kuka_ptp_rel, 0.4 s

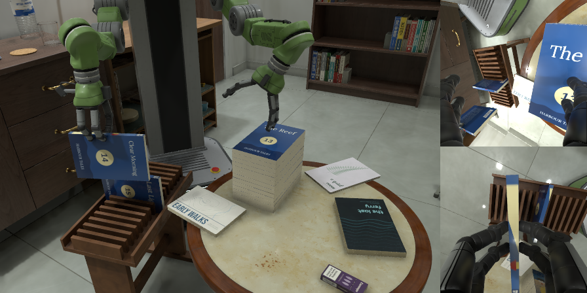R joints 13 5 47 57 130 133 -37, 554 -311 716, 5 -2 -100, -90 42 -6, 7, tips 18 -11 146, 18 12 146, -18 12 145, -18 -11 146. L joints 5 20 37 40 86 -146 -77, 546 126 710, -24 -45 -86, 68 56 -48, 126, tips 19 83 141, 18 -83 141, -18 -83 142, -18 82 141. Torso joints 562. Base. Camera 1478 -254 1150, -83 26 -49, 31 95 -4

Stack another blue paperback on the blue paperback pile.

R: PTP_REL {A1 -7.27, A2 -13.62, A3 9.91, A4 9.36, A5 -1.47, A6 1.04, A7 -16.89}
R: GRIP(0.0)
L: PTP_REL {A1 1.36, A2 0.29, A3 3.37, A4 -10.07, A5 13.67, A6 -2.64, A7 3.96}
